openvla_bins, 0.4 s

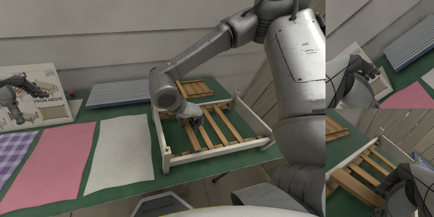R 105 67 496, 0 70 72, 97 -17 16, 19, tips 15 31 134, 25 66 135, 7 66 135, -11 66 131. L -435 -8 388, 0 69 72, 21 70 -68, 104, tips 9 10 133, 25 -112 135, 6 -113 135, -11 -113 131. Base. Head -12 46. Camera 507, 0 -69 -72

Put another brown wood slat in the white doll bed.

128 138 138 128 128 128 11 128 128 128 128 128 128 128 128 128 128 128 128 128 128 128 128 128 128 255 128 128 128 128 128 128 128 128 128 128 128 128 128 128 128 128 128
